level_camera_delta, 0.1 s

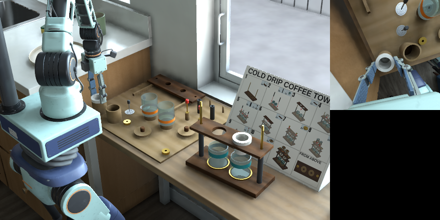R -319 1055 1842, -1 100 0, 61 1 -79, 61. Base. Camera 1881, -2 53 85, 100 4 0

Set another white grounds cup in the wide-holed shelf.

R500500500500500500489
